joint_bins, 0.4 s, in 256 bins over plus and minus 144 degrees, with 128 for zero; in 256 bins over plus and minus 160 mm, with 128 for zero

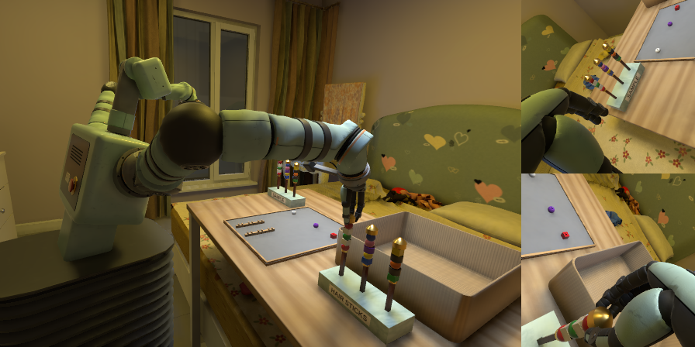R joints 87 131 -80 100 143 -59 -9, 421 -560 971, -1 0 -100, 99 15 -1, 19, tips 12 23 104, 18 55 105, 3 55 105. L joints -15 135 46 95 154 -63 6, 530 239 1078, 0 0 -100, -77 64 0, 81, tips 13 10 103, 18 -89 104, 3 -90 105. Torso joints 138. Base. Camera -140 -858 1209, 66 71 -23, 74 -67 5

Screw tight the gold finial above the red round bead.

106 130 148 139 97 124 201 13 128 128 127 128 127 128 128 128 128 128 128 128 128 128 128 128 255 128 128 128 128 128 128 128 128 128 128 128 128 128
